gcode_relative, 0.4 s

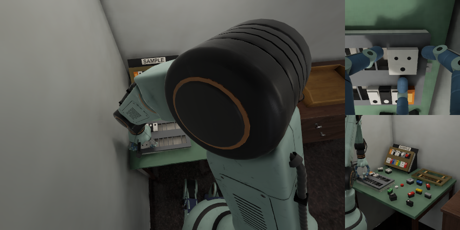R 226 378 51, -4 -1 -100, 26 96 -2, 61, tips 0 -39 147, 34 20 147, -32 19 147. Base. Camera 42 219 666, 49 7 -87, 13 -99 0

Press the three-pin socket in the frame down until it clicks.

G91 G1 X-1.0 Y-0.2 Z9.4 A0.0 B0.0 C0.0 S62.2
M100 (index) -1.0 -0.4 0.0
